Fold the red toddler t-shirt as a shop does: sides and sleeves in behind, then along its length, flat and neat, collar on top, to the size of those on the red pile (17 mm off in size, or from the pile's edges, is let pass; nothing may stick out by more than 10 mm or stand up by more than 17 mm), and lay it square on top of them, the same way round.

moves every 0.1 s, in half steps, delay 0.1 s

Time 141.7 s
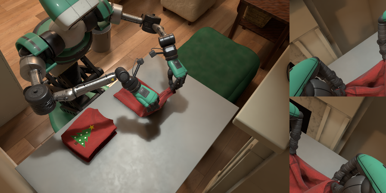C556 R521751413523597510582486444000t517547622i521558627m504552625r488548622l472550609e409718393 L544751438493597477436513575000t516460625i522449626m505449626r487453622l472451610e522746543

R472498519e483490496 L474498519 B516500500
R474498517 L476498519 B515500500
R478500516 L476500517 B514500500
R478498516 L478498516 B514500501
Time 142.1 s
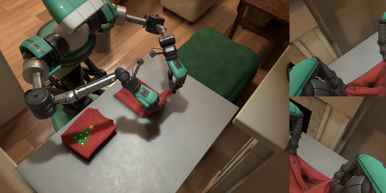C556 R521751413523597510582486444000t517547622i521558627m504552625r488548622l472550609e411717388 L544751438493597477436513575000t516460625i522449626m505449626r487453622l472451610e527747543

R479500514 L479498514 B513500501
R481500512 L483498512 B511500500
R483500512 L483498512 B510500500
R485498510 L485498510 B508500500
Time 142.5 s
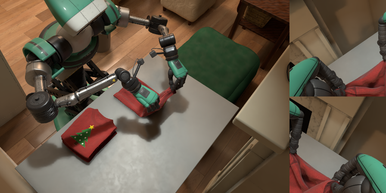C556 R521751413523597510582486444000t517547622i521558627m504552625r488548622l472550609e413717384 L544751438493597477436513575000t516460625i522449626m505449626r487453622l472451610e530748543

R489498509 L489498507 B507500500
R493498507 L493500507 B505500500
R492498505 L492498505 B504500500
hold
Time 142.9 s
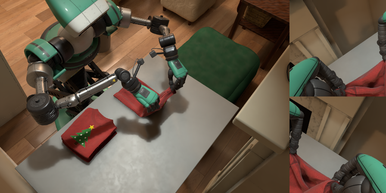C556 R521751413523597510582486445000t517547622i521558627m504552625r488548622l472550609e414717383 L544751438493597477436513575000t516460625i522449626m505449626r487453622l472451610e532748543

R498498502500502500500
hold
hold
hold
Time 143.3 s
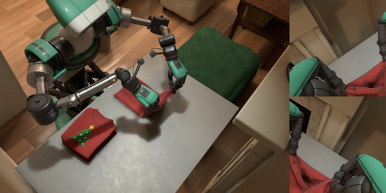C556 R521751413523597510582486444000t517547622i521558627m504552625r488548622l472550609e414717383 L544751438493597477436513575000t516460625i522449626m505449626r487453622l472451610e532748543

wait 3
R508506495 L507506493
R515514488500498502500 L515514486502502502500
R518520484502498504500 L520520484
R520520482 L520518482502502502500
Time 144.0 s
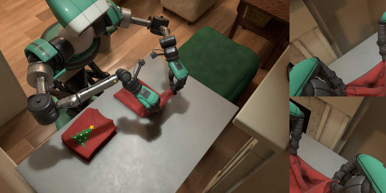C556 R523753412522597510582487444000t517547622i521558627m504552625r488548622l472550609e415718383 L546753436492597478436512576000t516460625i522449626m505449626r487453622l472451610e532749541

R520522482502500504500 L520520482502502502500
R520522482500498504500 L520522482504500502500
R522524482500498504500 L522524482504500502500
R524526479502498504500 L524526479502502502500
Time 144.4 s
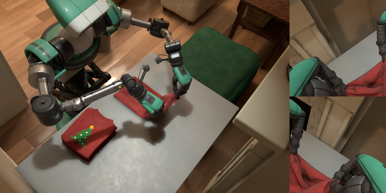C556 R527757408519597511583490445000t517547622i521558627m504552625r488548622l472550609e419720384 L550757432490598480437509577000t516460625i522449626m505449626r487453622l472451610e532749537

R524530477502498504500 L526528477502502502500
R524530477 L526532477504502502500
R526532477502498502500 L526532477502502502500
R526532477502500502500e521506508 L526534479502502502500
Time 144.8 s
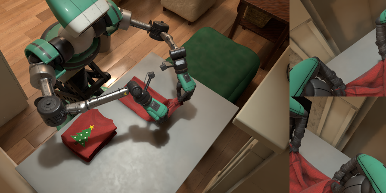C556 R532764403517598513584493446000t517547622i521558627m504552625r488548622l472550609e422724385 L556763428488598483438506578000t516460625i522449626m505449626r487453622l472451610e531750532

R526534479502500504500 L526534477502500502500
R524534477502500502500 L526534479502500502500
R522536480502498502500 L524534479502500502500
R522534478502500502500 L524536479502500504500
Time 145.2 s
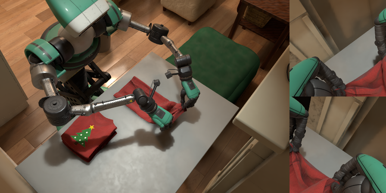C556 R537771399514598515584496446000t517547622i521558627m504552625r488548622l472550609e426726386 L561771423487598485438504579000t516460625i522449626m505449626r487453622l472451610e530752527

R522532482502500502500 L520534480
R520532482502500502500 L518534482502500502500
R518530484502498502500 L519532486502500502500
R516530484 L517530486502500502500
